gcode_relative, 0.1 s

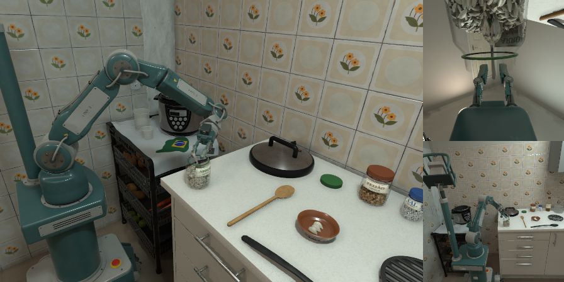R 383 -308 122, -76 -54 -37, 58 -81 -1, 20. Base. Camera -42 -928 530, 55 72 -43, 80 -60 4

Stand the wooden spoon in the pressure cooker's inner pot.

G91 G1 X0.0 Y0.7 Z-0.2
